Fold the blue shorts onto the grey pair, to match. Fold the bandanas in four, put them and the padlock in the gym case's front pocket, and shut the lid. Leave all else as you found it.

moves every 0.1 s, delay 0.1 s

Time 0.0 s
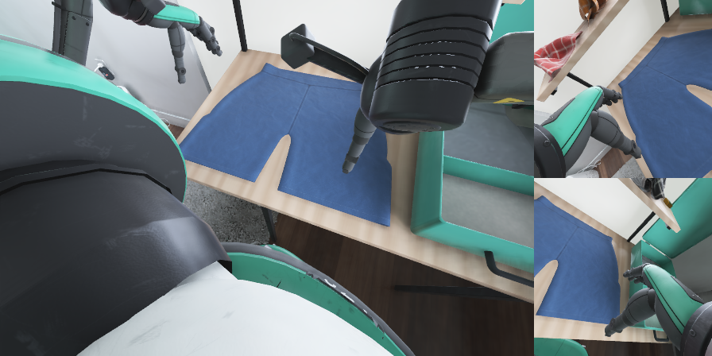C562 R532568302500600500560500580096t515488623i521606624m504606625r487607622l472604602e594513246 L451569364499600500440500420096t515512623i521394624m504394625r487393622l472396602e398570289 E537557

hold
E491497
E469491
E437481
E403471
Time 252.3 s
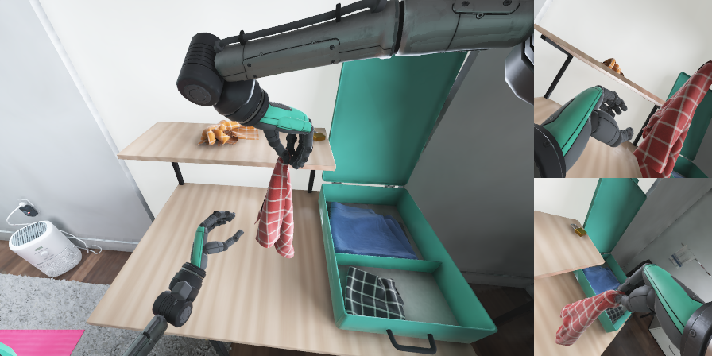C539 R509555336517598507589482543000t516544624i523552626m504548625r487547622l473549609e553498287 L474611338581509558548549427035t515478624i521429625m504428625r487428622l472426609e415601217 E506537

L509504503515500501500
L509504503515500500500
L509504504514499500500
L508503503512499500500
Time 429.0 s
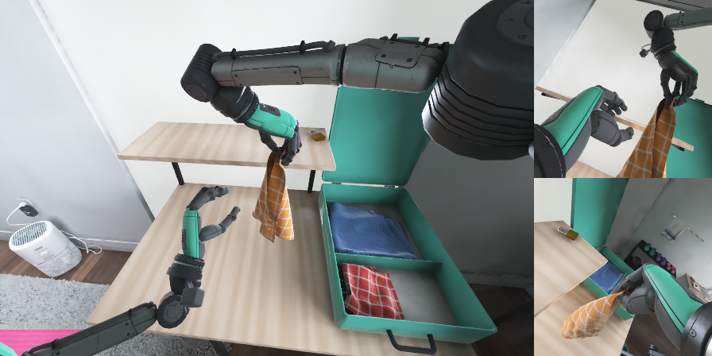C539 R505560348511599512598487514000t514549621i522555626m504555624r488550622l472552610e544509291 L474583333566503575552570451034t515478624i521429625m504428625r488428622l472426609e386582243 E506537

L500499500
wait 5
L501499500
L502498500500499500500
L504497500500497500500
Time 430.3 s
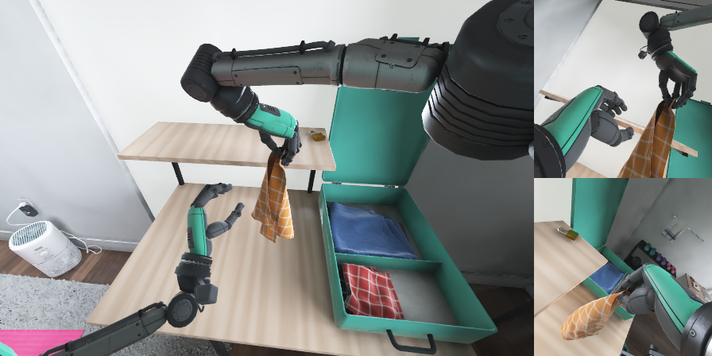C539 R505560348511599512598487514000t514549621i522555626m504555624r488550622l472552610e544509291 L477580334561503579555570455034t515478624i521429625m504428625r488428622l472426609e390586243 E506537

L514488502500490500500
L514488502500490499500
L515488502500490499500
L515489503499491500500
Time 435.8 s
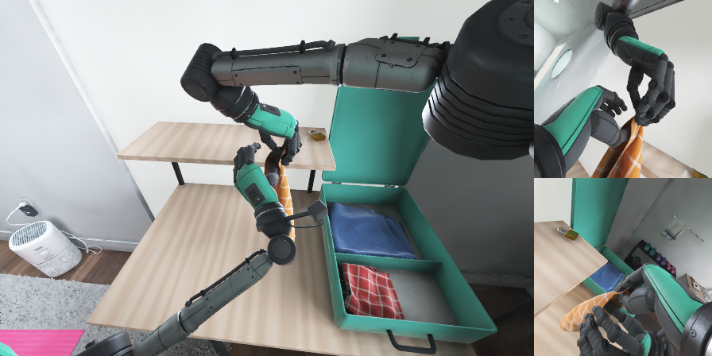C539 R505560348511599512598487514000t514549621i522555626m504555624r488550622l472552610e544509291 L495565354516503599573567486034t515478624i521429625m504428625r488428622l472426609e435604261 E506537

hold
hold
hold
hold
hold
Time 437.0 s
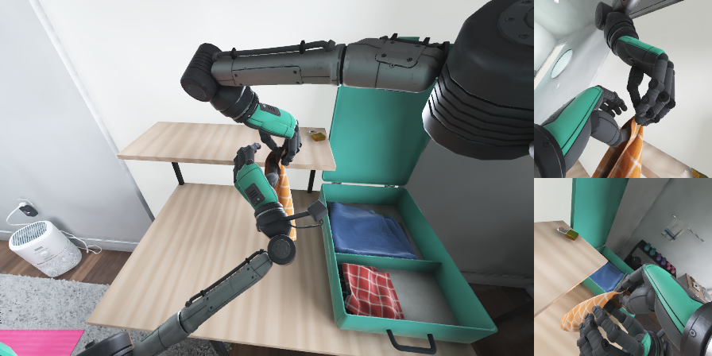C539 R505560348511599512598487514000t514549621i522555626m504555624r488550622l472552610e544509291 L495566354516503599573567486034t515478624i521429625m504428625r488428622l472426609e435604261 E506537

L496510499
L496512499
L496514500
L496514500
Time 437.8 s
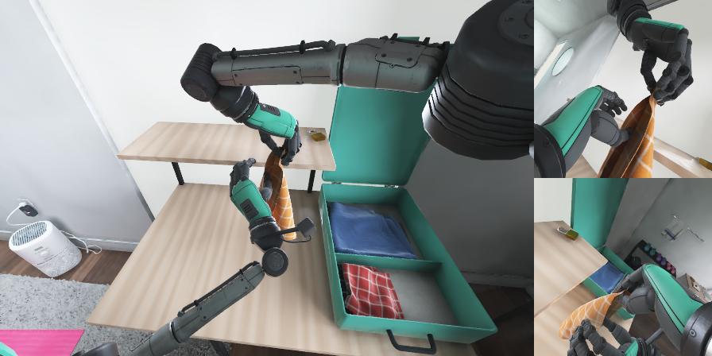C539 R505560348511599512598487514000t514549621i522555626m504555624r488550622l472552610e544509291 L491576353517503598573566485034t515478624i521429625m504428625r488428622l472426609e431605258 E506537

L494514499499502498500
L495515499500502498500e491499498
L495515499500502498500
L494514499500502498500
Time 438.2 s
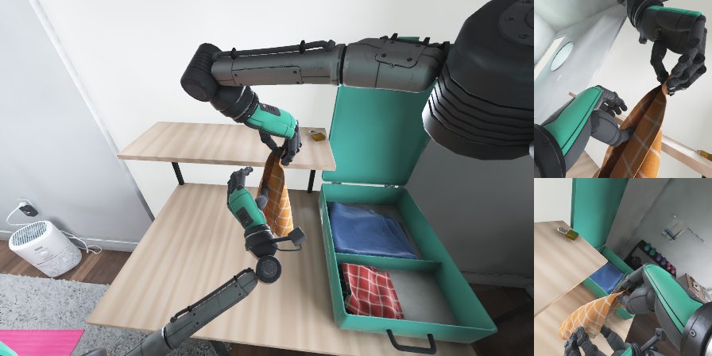C539 R505560348511599512598487514000t514549621i522555626m504555624r488550622l472552610e544509291 L489583353520503598574564482034t515478624i521429625m504428625r488428622l472426609e428605256 E506537

L494514499499502498500
L495512499499502498500
L496510499500502499500
L497508499500502499500
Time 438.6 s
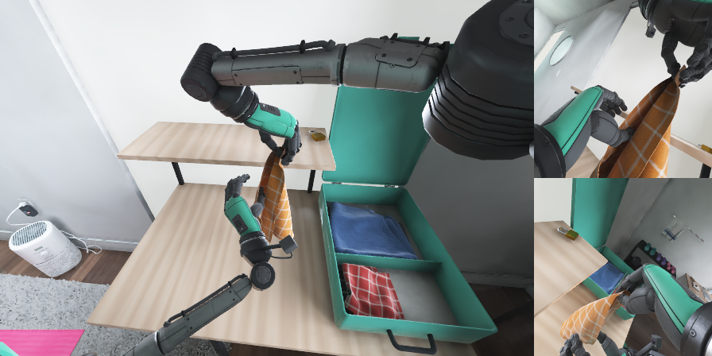C539 R505560348511599512598487514000t514549621i522555626m504555624r488550622l472552610e544509291 L487588353523504597576562480034t515478624i521429625m504428625r488428622l472426609e425604255 E506537

L499506500
hold
L500500500
hold
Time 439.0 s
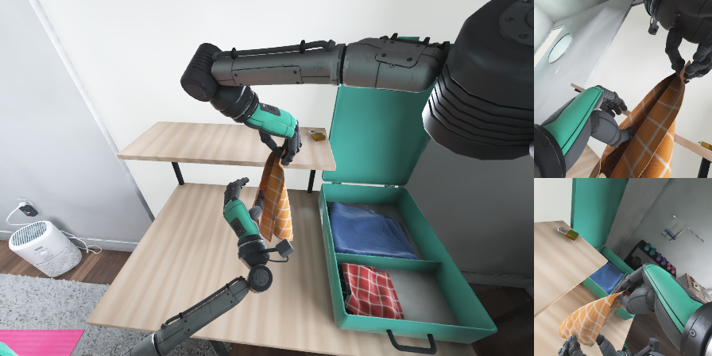C539 R505560348511599512598487514000t514549621i522555626m504555624r488550622l472552610e544509291 L486590353525503597576562478034t515478624i521429625m504428625r488428622l472426609e424604254 E506537

hold
hold
hold
hold
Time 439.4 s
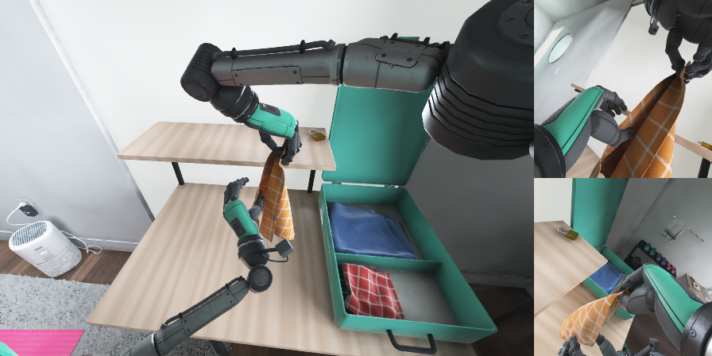C539 R505560348511599512598487514000t514549621i522555626m504555624r488550622l472552610e544509291 L486590352525503597576562478034t515478624i521429625m504428625r488428622l472426609e424604254 E506537

hold
hold
hold
hold
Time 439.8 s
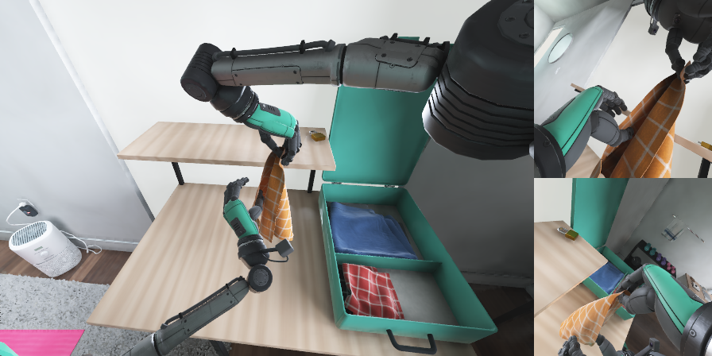C539 R505560348511599512598487514000t514549621i522555626m504555624r488550622l472552610e544509291 L486590352525503597576562478034t515478624i521429625m504428625r488428622l472426609e424604254 E506537

hold
hold
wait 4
L500501499
hold
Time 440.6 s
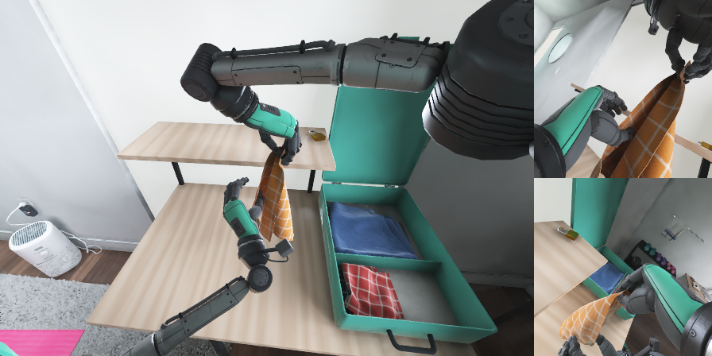C539 R505560348511599512598487514000t514549621i522555626m504555624r488550622l472552610e544509291 L486590352525503597576562478034t515478624i521429625m504428625r488428622l472426609e424604254 E506537

L499504498
L498506498
L497509496
L496510496
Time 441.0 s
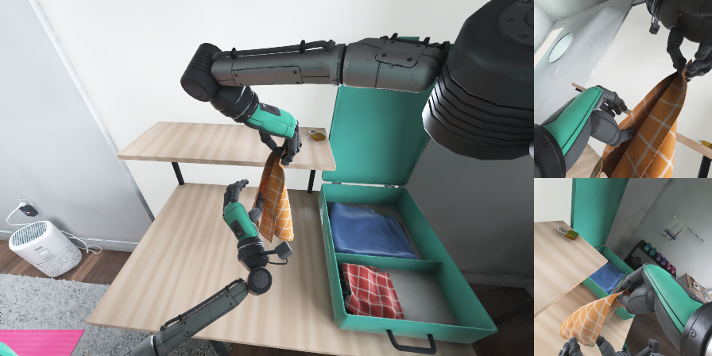C539 R505560348511599512598487514000t514549621i522555626m504555624r488550622l472552610e544509291 L486592352525503597576562478034t515478624i521429625m504428625r488428622l472426609e423604253 E506537

L496511495
L496511495500500499500
L496511494499499498500
L496511494499498497500
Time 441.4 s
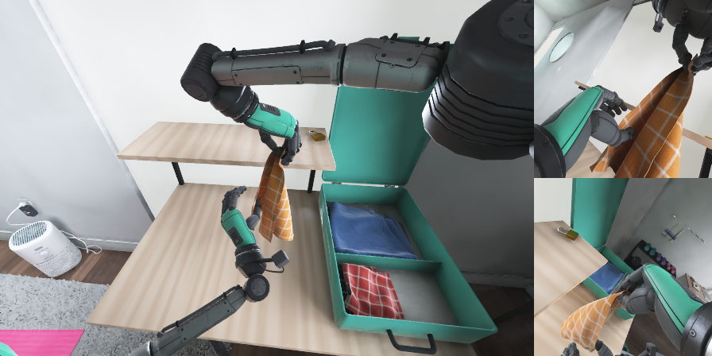C539 R505560348511599512598487514000t514549621i522555626m504555624r488550622l472552610e544509291 L484596350525503597576561478034t515478624i521429625m504428625r488428622l472426609e422604251 E506537

L497511494499498496500
L497511495499498496500
L497509496499499497500e500501499
L498506496499499497500e499500500
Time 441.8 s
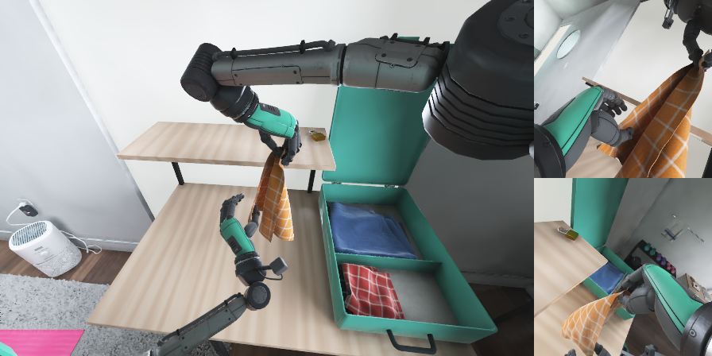C539 R505560348511599512598487514000t514549621i522555626m504555624r488550622l472552610e544509291 L482601348522504597580557480034t515478624i521429625m504428625r488428622l472426609e423605249 E506537

L498504498
L499502499
hold
hold
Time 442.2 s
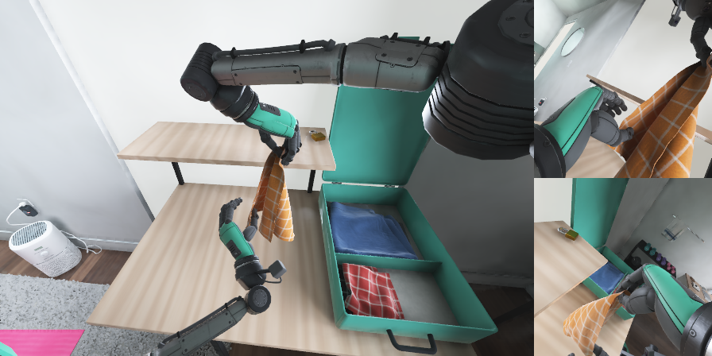C539 R505560348511599512598487514000t514549621i522555626m504555624r488550622l472552610e544509291 L482603347522504598581555480034t515478624i521429625m504428625r488428622l472426609e423605249 E506537

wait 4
L500499499
L500499498498500500500
L500499496495500499500
L499498494493500499500
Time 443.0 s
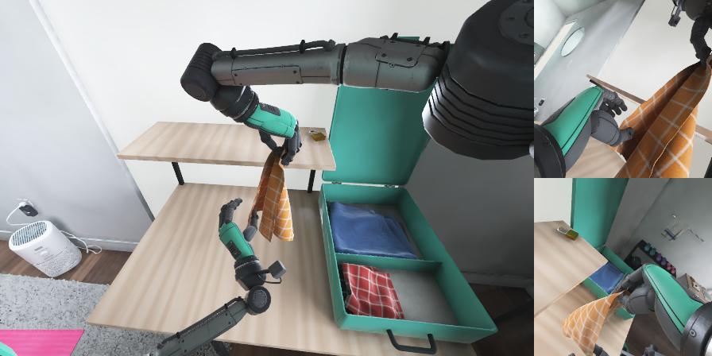C539 R505560348511599512598487514000t514549621i522555626m504555624r488550622l472552610e544509291 L482603346522505598581555479034t515478624i521429625m504428625r488428622l472426609e423605249 E506537

L499497492492499500500
L499497492492499500500
L499497493491500500500
L498498494492500500500
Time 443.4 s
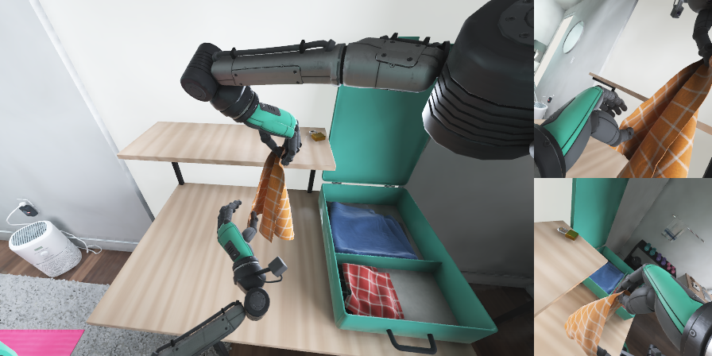C539 R505560348511599512598487514000t514549621i522555626m504555624r488550622l472552610e544509291 L481602343521515597582551474034t515478624i521429625m504428625r488428622l472426609e422605245 E506537

L499498495494500500500
L500499497497499500500
L500499499
hold
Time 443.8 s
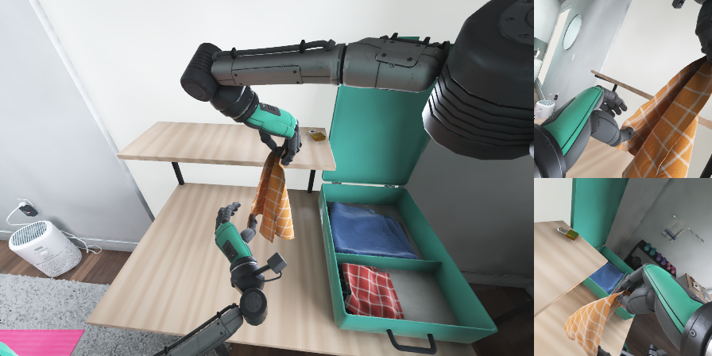C539 R505560348511599512598487514000t514549621i522555626m504555624r488550622l472552610e544509291 L481602341521524595582549470034t515478624i521429625m504428625r488428622l472426609e421605242 E506537

hold
hold
hold
hold
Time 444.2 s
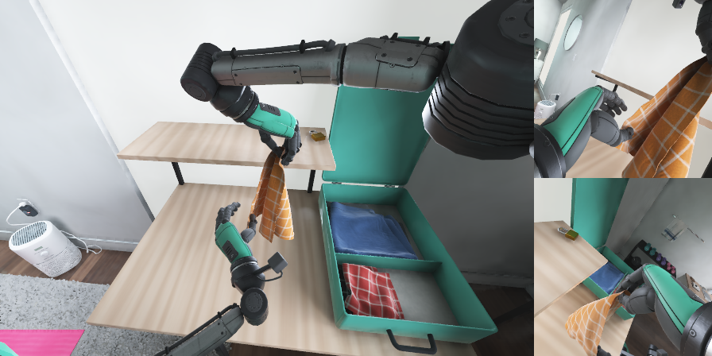C539 R505560348511599512598487514000t514549621i522555626m504555624r488550622l472552610e544509291 L481602341520524595582549470034t515478624i521429625m504428625r488428622l472426609e421606242 E506537

hold
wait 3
Lt500498500i500502500m500502500r500502500l500502500
L501500500t500494499m500501500r500506500l500505500
L502501499t500497500m500502500r500502500l500502500
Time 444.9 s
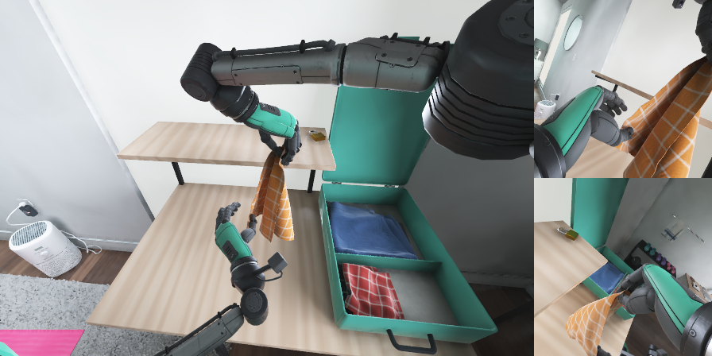C539 R505560348511599512598487514000t514549621i522555626m504555624r488550622l472552610e544509291 L481602341520524595582549470032t515477624i521429625m504429625r488429622l472427609e421606242 E506537

Lt500497500i500501500m500501500r500505500l500505500
L502501499t501489498i500506499m500503500
Lt500497500i500504500m500504500r500504500l500505500
Lt500498500i500504500m500505500
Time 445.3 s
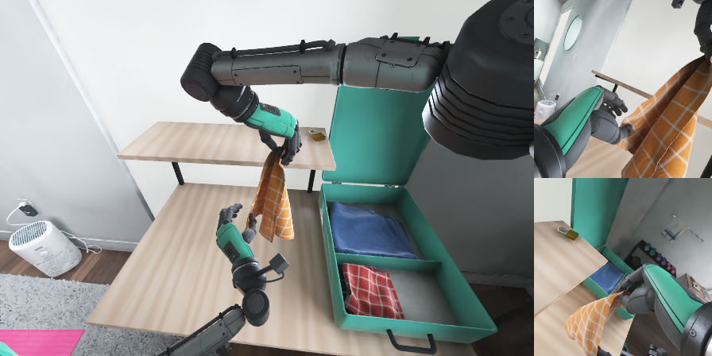C539 R505560348511599512598487514000t514549621i522555626m504555624r488550622l472552610e544509291 L482603341520524595582549470021t516469623i521434625m504432625r488435622l472433609e422606242 E506537

L501500499t499500501i500503500m500505500r500504500l500503500
L502501499i500504500m500505500r500503500
L502501499t500498500i500501500m500501500r500504500l501503500
L502501500t501488496i500506498m500503499r500504500l501504500
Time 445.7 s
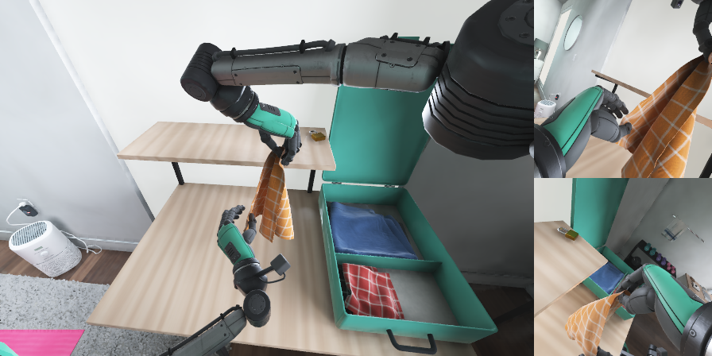C539 R505560348511599512598487514000t514549621i522555626m504555624r488550622l472552610e544509291 L482603341520524595582549470015t515468624i521438625m504438625r488438622l472436609e422606242 E506537

Lt500497500i500503500m500504500r500504500l500505500
L502500499t500499501l500503500
L502500499i500501501m500504500r500504500l500504500
L502501499t500498501i500503501m500505501r500505500l500505500
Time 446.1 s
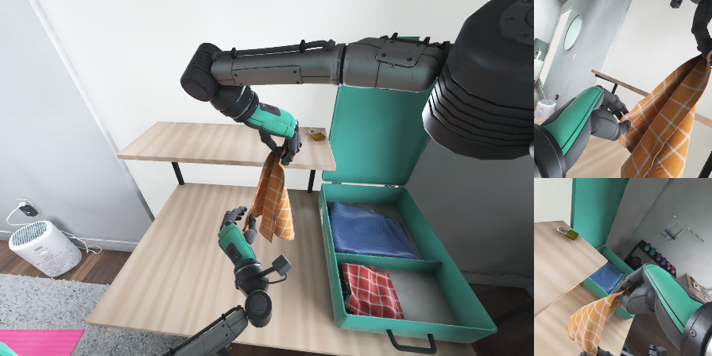C539 R505560348511599512598487514000t514549621i522555626m504555624r488550622l472552610e544509291 L483603341520524595582549470008t515464624i521441625m504441625r488443622l472441609e423606242 E506537

Lt500496500i500504500m500505500r500505500l500505500
Lt500495500i500505500m500505500r500505500l500506500
Lt500495500i500506500m500506500r500505500l500506500
Lt500495500i500505500m500505500r500505500
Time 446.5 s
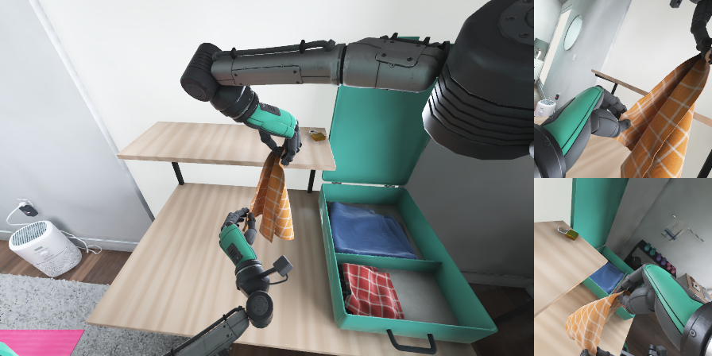C539 R505560348511599512598487514000t514549621i522555626m504555624r488550622l472552610e544509291 L483604340520524595582549470000t515460624i521445626m504447625r488449622l472448610e423606242 E506537

Lt500494500i500507499m500505500
Lt500493499i500507498
Lt501489496i499507498m501504498
Lt502477491i498513495m501508496
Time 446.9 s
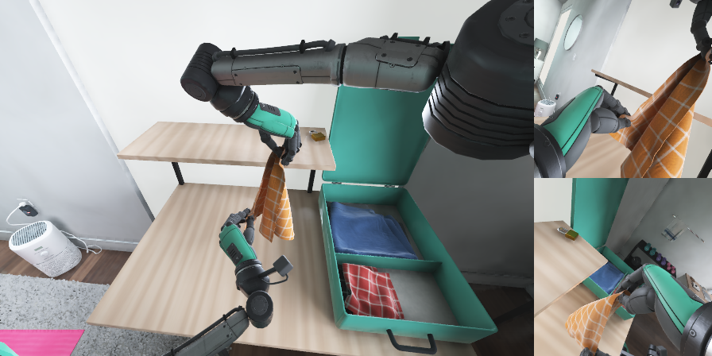C539 R505560348511599512598487514000t514549621i522555626m504555624r488550622l472552610e544509291 L483604341520524595582549470000t515460626i521448626m504450627r488453622l472451609e423606242 E506537

Lt504467484i498518492m501511494
Lt504466484i499519492
hold
hold
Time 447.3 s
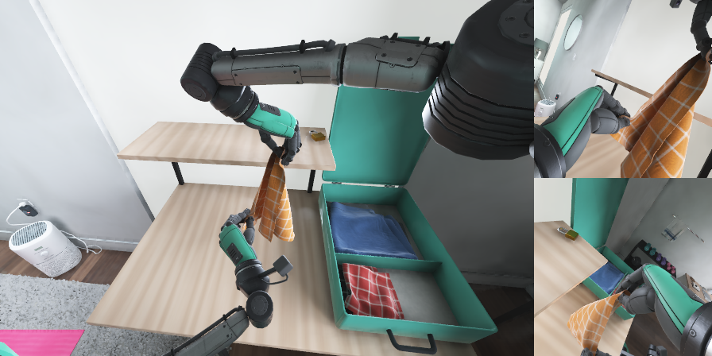C539 R505560348511599512598487514000t514549621i522555626m504555624r488550622l472552610e544509291 L483604340520524595582549470000t514458625i520448626m502453626r488453622l472451609e423606242 E506537

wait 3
R500500500500499500500 L500500499500501499500
R501500499 L500499499500502499500
R502501498500497500500 L498498500500505499500
R502501497499494500500 L497498500500507499500
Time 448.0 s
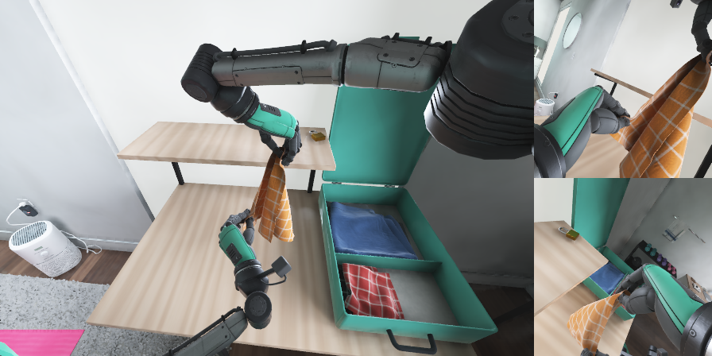C539 R506560348511599513598487516000t514549621i522555626m504555624r488550622l472552610e545509291 L483603340523524595582548468000t514458625i520448626m502453626r488453622l472451609e422606242 E506537

R503502496498491499500 L495497499500511498500
R504503495498489499500 L495496499501514497500
R504504494498488499500 L494495499501516497500
R505504494498487499500e514488495 L494495500501517496500
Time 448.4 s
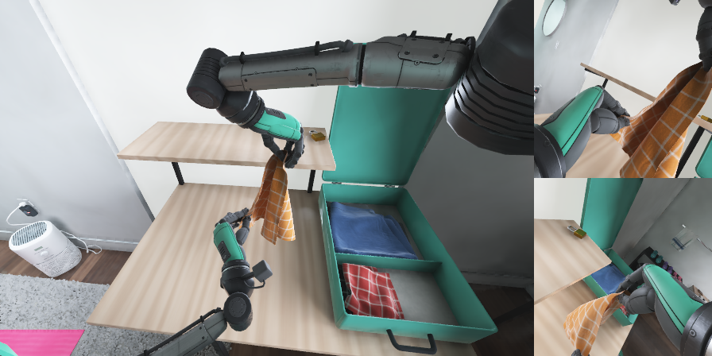C539 R507561346510599512595487529000t514549621i522555626m504555624r488550622l472552610e549508291 L482602340539522589577546455000t514458625i520448626m502453626r488453622l472451609e413603242 E506537

R505504494498486498500e512483492 L493495500501517496500
R505504494498486498500e513486493 L494496499501518497500
R505504494497487499500 L494495499501518497500
R506504494497487499500 L494495500501517497500
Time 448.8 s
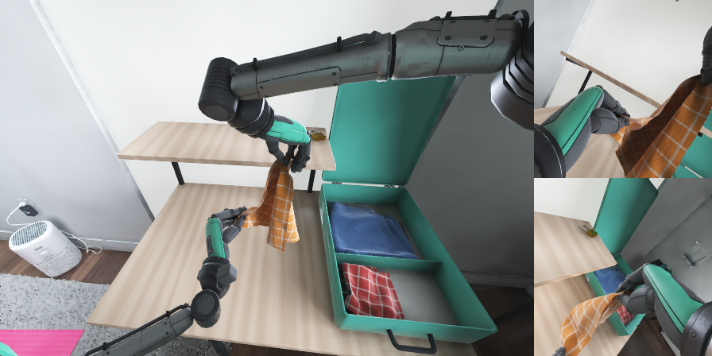C539 R509563343510599511587486548000t514549621i522555626m504555624r488550622l472552610e555503289 L480600339561519577565543438000t514457625i520448626m502452626r488453622l472451609e399594243 E506537

R506505493497487499500 L494495501500517497500
R505505493498486500500 L493495501499517498500
R504506493498486501500 L492495500497517500500
R504506493497486501500 L492495499495517501500
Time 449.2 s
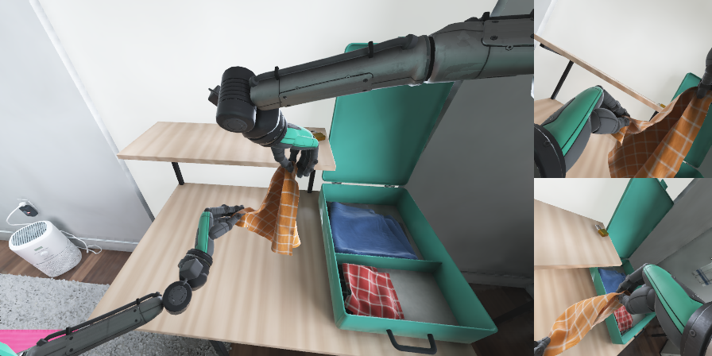C539 R511565340508599510576487564000t514549621i522555626m504555624r488550622l472552610e562502287 L478598339579517560550540423000t514457625i520448626m502452626r488453622l472451609e387584246 E506537

R504507492497486501500 L493495499494516502500
R504507491497486502500 L492495499494516502500
R504508492497486502500 L492495499494517503500
R503508492497486502500 L492495499494517503500
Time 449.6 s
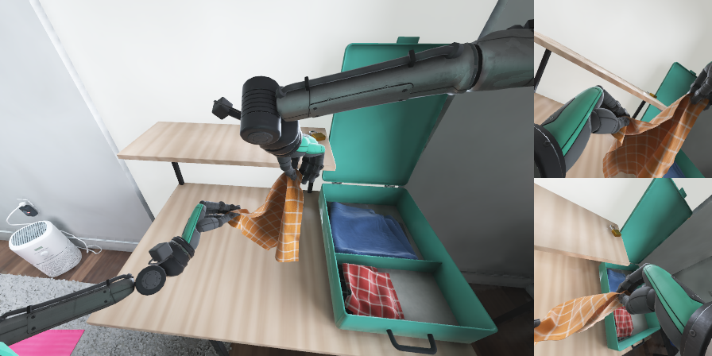C539 R512568337505600507561492579000t514549621i522555625m504555624r488550622l472552610e571502286 L476596338590523538529534411000t513457625i520448626m502452626r488453622l472451609e379571249 E506537

R503508492498487502500 L493496499493516504500
R503507492498487502500 L493496499493514505500
R503507492497487502500 L493496498494512507500
R502507492497488501500 L493496497494510509500
